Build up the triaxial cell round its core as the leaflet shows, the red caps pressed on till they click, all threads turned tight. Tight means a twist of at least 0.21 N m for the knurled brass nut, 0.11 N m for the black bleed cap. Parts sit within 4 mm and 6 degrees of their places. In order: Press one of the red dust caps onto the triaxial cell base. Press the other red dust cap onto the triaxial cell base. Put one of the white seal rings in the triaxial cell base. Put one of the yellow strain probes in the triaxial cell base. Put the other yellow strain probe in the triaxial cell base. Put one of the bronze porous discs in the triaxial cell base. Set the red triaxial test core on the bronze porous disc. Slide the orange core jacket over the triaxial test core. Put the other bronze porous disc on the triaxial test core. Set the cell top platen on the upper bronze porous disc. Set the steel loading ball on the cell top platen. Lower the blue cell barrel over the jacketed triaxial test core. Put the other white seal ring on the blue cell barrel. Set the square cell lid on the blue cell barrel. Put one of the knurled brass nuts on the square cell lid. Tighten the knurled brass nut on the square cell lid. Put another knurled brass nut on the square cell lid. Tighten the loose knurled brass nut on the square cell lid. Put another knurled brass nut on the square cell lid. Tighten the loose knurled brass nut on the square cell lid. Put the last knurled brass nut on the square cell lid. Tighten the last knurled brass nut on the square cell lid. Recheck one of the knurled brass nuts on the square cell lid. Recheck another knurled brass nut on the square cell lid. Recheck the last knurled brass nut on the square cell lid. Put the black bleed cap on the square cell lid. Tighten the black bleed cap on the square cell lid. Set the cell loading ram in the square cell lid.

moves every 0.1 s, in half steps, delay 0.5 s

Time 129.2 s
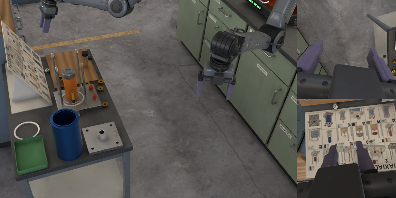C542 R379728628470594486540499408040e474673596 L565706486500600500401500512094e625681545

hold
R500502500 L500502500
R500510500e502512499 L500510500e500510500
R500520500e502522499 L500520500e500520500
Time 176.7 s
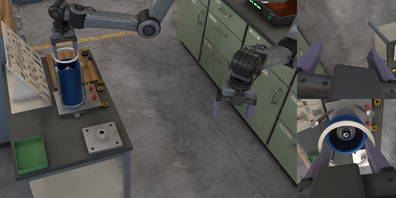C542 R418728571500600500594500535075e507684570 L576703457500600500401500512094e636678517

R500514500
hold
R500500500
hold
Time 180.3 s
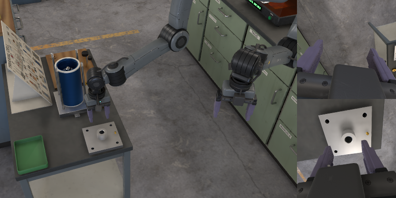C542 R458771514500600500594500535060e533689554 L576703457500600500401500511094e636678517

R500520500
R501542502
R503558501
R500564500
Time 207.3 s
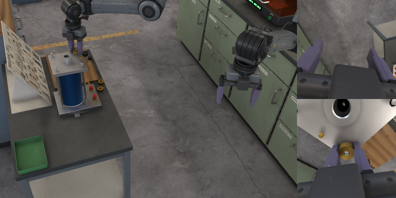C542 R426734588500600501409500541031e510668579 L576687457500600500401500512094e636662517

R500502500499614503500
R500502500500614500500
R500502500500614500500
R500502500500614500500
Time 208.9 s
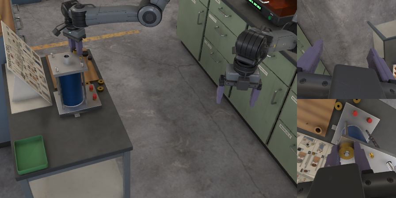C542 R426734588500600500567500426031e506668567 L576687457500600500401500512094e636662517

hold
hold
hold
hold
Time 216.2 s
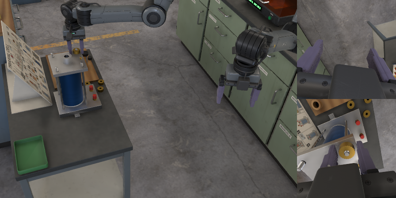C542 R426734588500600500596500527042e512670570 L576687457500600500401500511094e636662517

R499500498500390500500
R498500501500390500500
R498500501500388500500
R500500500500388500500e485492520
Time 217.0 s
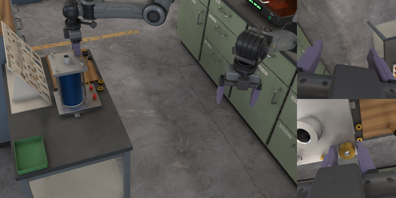C542 R426734588500600500459500591042e514671574 L576687457500600500401500511094e636662517

R500500500499394498485
R500500500498420501500
R500500500498460501500
R500500500500526500500
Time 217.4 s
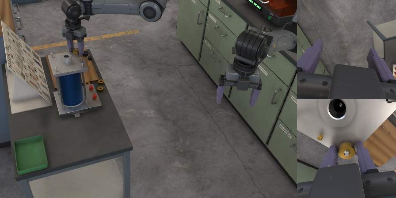C542 R426734588499600501404499528042e511669579 L576687457500600500401500512094e636662517

R500500500499584498500
R499500498500610500500
R499500498500614500495
R499500498498614501500
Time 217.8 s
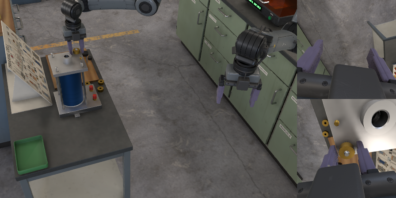C542 R426734588499600500409499460031e506665586 L576687457500600500401500512094e636662517

R500500500498616501500
R500500500498616501500
R499500498498614501500
R499500498500614500500
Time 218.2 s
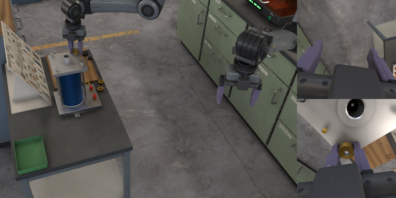C542 R426734588500600501405500530031e510668579 L576687457500600500401500511094e636662517

R499500498500614500500
R500500500498614501500
R500500500498614501500
R500500500500614500500
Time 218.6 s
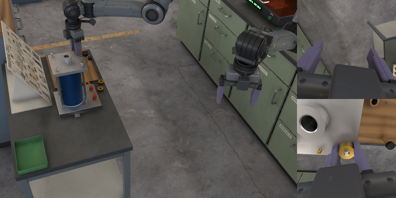C542 R426734588500600500461500592031e514670575 L576687457500600500401500511094e636662517

R500500500500614500500
R500500500500614500500
R500500500500612500500
R500500500500610500500
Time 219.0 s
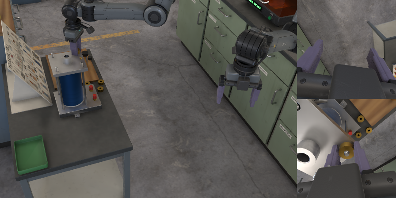C542 R426734588500600500545500589031e515671572 L576687457500600500401500511094e636662517

R500500500500610500500
R500500500500612500500
R500500500500612500500
R500500500500610500500
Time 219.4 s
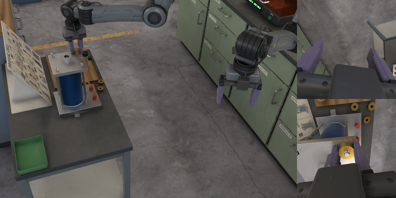C542 R426734588500600500594500533031e514671571 L576687457500600500401500511094e636662517

R500500500500606500511e477490482
R500500500500580500500
R500500500500548500500
R500500500500522500500
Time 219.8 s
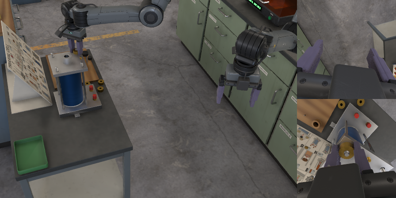C542 R426734588500600500587500450031e510669569 L576687457500600500401500512094e636662517

hold
hold
R500500500
hold
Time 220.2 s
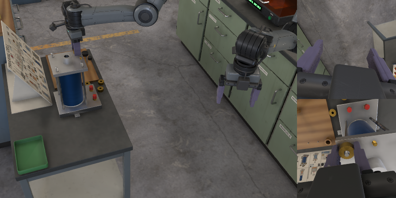C542 R426734588500600500533500405031e504666565 L576687457500600500401500512094e636662517

hold
R500500500500452500500
R500500500500404500500
R503500501500390500500
R500500500499390503500
R499500498498388501500
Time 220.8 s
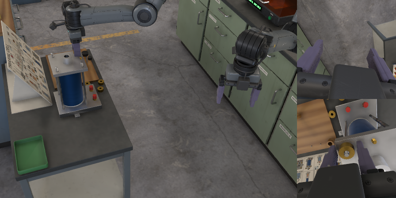C542 R426734588500600500530500405042e503666564 L576687457500600500401500511094e636662517

R500500500500388500500
R499500503500390500500
R500500500500390500500
R502500499500388500500
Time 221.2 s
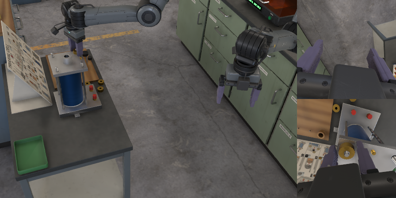C542 R426734588500600500583500445042e510669568 L576687457500600500401500511094e636662517

R500500500498388501500
R498500501498390501500
R499500498500390500500
R502500499500390500500
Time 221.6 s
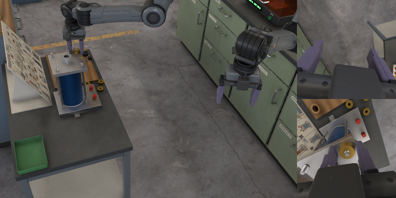C542 R426734588500600500596500527042e513670571 L576687457500600500401500511094e636662517

R500500500500390500500
R500500500500388500500
R500498500500388500500
R500498500500390500500
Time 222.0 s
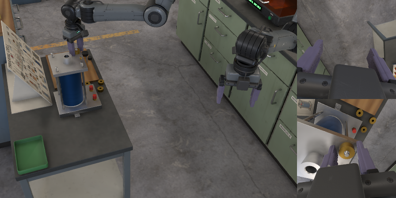C542 R426734588500600500551500586042e515671572 L576687457500600500401500511094e636662517

R498500501500390500500
R498500501499388498500e476488525
R500500500499388498500
R500498500500390500500
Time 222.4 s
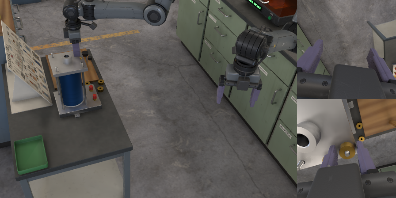C542 R426734588500600500458500591042e514670575 L576687457500600500401500511094e636662517

R500500500500396500477
R500500500499422498500
R500498500497452499500
R502500499498478501500
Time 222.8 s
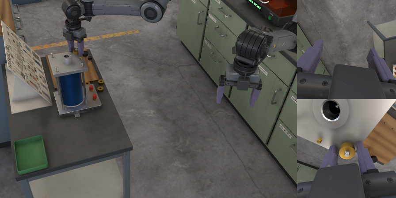C542 R426734588500600500407500538042e511669579 L576687457500600500401500511094e636662517

hold
hold
hold
hold
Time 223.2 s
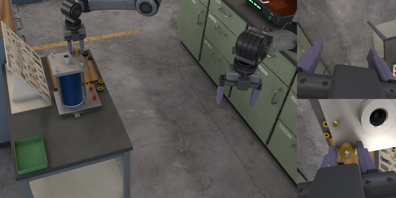C542 R426734588500600500408500461042e505665586 L575687457500600500401500511094e636662517

R500500500500546500500
R500500500500592500500
R500500500500606500500
R500500500500606500500
R500500500500608500500
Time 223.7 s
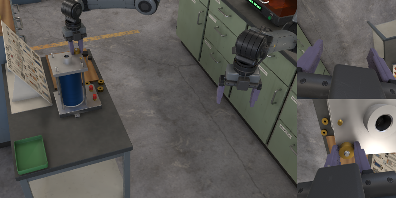C542 R426734588499600500411499455031e506665586 L576687457500600500401500511094e636662517

R500500500498608501500
R500500500498608501500
R500500500500608500500
R500500500500608500500
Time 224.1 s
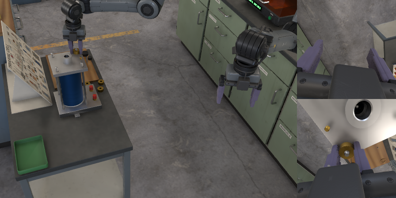C542 R426734588500600500402499518031e510668580 L576687457500600500401500511094e636662517

R500500500498608501500
R500500500498608501500
R500500500500606500500
R500500500500590500500
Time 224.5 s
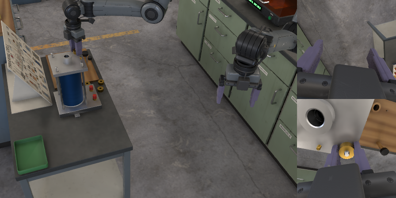C542 R426734588500600500446500584031e513670575 L576687457500600500401500511094e636662517

R500500500500572500500
R500500500500564500500
R500500500498562501500
R500500500498564501500
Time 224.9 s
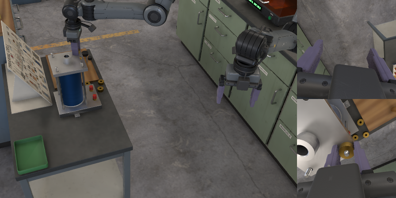C542 R426734588500600500525500597031e515671573 L576687457500600500401500511094e636662517

R500500500500560500500
R500500500500544500500
R500500500500530500500
R500500500500524500500
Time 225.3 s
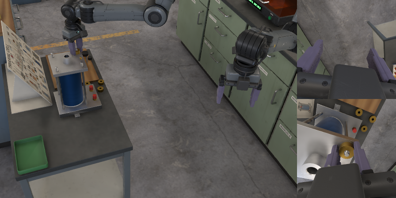C542 R426734588500600500573500569031e514671571 L576687457500600500401500511094e636662517

R500500500500522500500
R500500500500520500500
R500500500500520500500
R500500500500522500500
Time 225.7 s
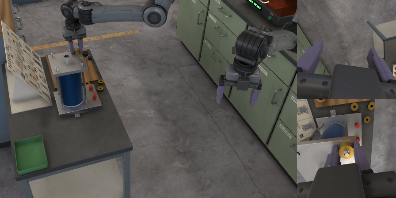C542 R426734588500600500593500536030e513670571 L576687457500600500401500512094e636662517

R500500500500522500500
R500500500500522500500
R500500500500524500500
R500500500500522500500
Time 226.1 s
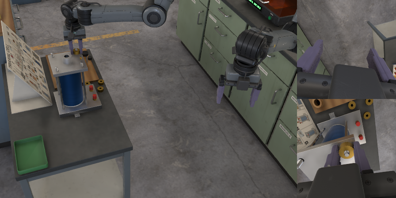C542 R426734588500600500597500522030e513670570 L576687457500600500401500512094e636662517

R500500500500522500500
R500500500500522500500
R500500500500522500500
R500500500500524500500
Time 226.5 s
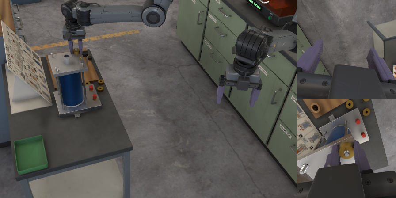C542 R426734588500600500600500507030e512670570 L576687457500600500401500512094e636662517

R500500500500524500500
R500500500500522500500
R500500500500526500500
R500500500500542500500
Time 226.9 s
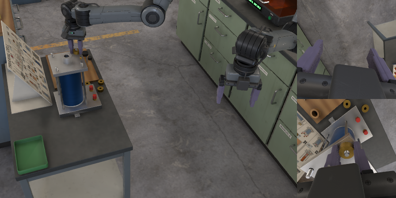C542 R426734588500600500599500489030e511670569 L576687457500600500401500511094e636662517

R500500500500554500500
R500500500500486500500
hold
hold
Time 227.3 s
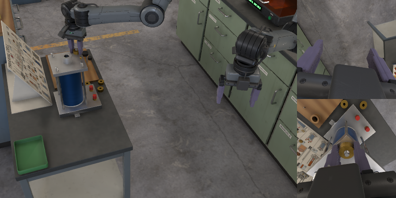C542 R426734588500600500596500472030e510669569 L576687457500600500401500511094e636662517

hold
hold
R500500500500524500500
R500500500500550500500
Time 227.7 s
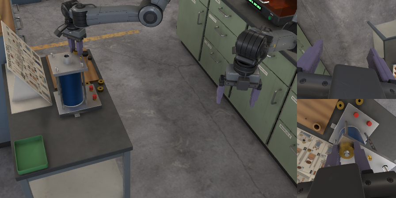C542 R426734588500600500592500460030e509669568 L576687457500600500401500512094e636662517

R500500500498558501500
R500500500498556501500
R500500500500550500500
R500500500500542500500
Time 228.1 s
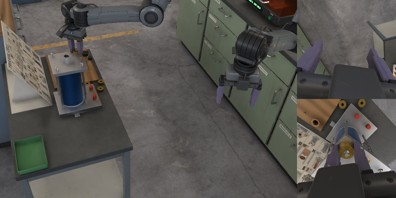C542 R426734588500600500591500459030e509669568 L576687457500600500401500511094e636662517

R500500500500526500500
hold
hold
R500500500500502500510
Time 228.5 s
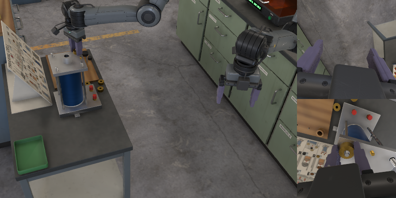C542 R426734588500600500568500427031e506668566 L576687457500600500401500511094e636662517

hold
hold
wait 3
R500496500
R500474500
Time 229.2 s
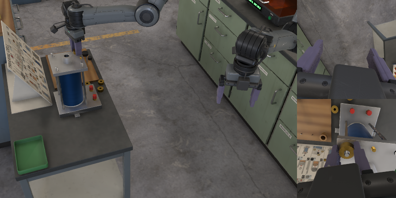C542 R426734588500600500560500420030e505667566 L576687457500600500401500511094e636662517

R504452498500496500500
R515450496500476500500
R527460493500454500500
R538482488499440498500
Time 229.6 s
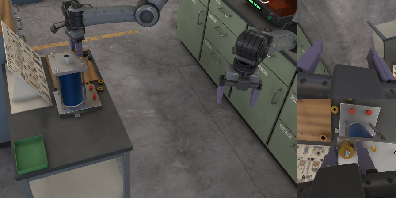C542 R426734588500600500560500420040e505667566 L576687457500600500401500512094e636662517

R540498487499434498500
R538510488500432500500
R535516489500432500500
R532518488499434498500
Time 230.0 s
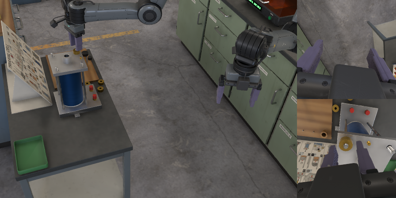C542 R427726588499600500566501425040e509668573 L575687457500600500401500512094e636662517

R530518489500434500503
R529518492500434500500
R527520491500434500500
R523520492498432501500
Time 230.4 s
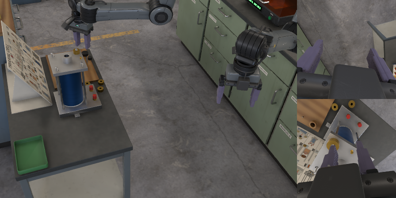C542 R435724586500600500593500464040e520672577 L576687457500600500401500511094e636662517

R523522492500432500500
R521524493500434500500
R519524494500434500500
R517524495500434500500
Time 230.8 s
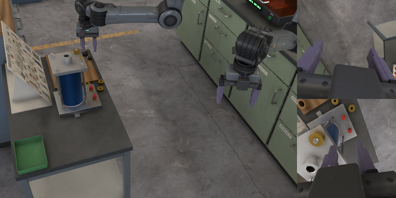C542 R443729583500600500598500522044e531674573 L576687457500600500401500511094e636662517

R517526495500434500500
R515526496500432500500
R513528494500432500500
R510528498500434500500
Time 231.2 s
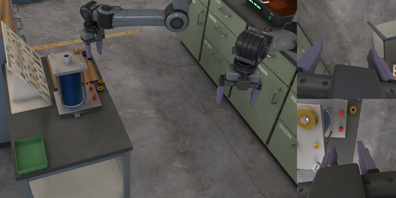C542 R448734582500600500574500567043e537675569 L576687457500600500401500511094e636662517

R508528499500434500500
R508530499500434500500
R506530498500434500500
R504530498500434500500
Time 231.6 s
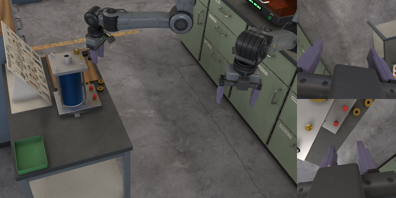C542 R451739580500600500536500593043e540675567 L576687457500600500401500511094e636662517

R502530499498432501500
R502532499498432501500
R500532500500434500500
R498532501500434500500
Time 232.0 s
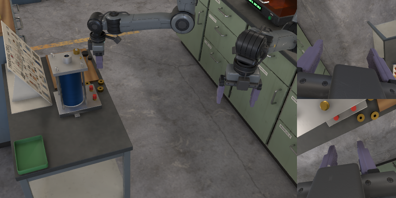C542 R453746580500600500479500598043e542675568 L576687457500600500401500511094e636662517

R498534501498434501500
R500536500498434501500
R500536500501434502500
R500538500501434502500
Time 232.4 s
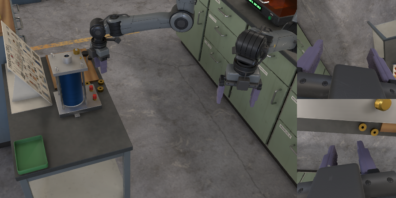C542 R454753580500600500433500574043e540675573 L576687457500600500401500511094e636662517

R500540500500434500500
R500544500500434500500
R500546500498438501500
R501542502498456501500
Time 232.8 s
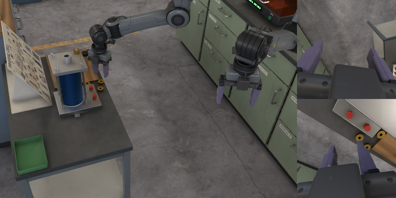C542 R454761580500600500405500531043e536674581 L576687457500600500401500511094e636662517

R500534500500476500500
R499520498500490500500
hold
hold
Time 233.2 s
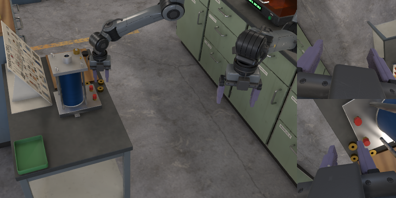C542 R454771580500600500402500480043e528671590 L576687457500600500401500512094e636662517

R500500500500500500500 B499500500
B491497500
B477493500
B463489500
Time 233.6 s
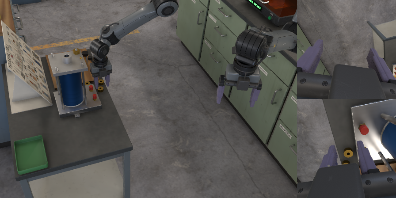C542 R454777580500600500407500464043e524670591 L576687457500600500401500512094e636662517

B453487500
B451486500
B456488500
B467491500
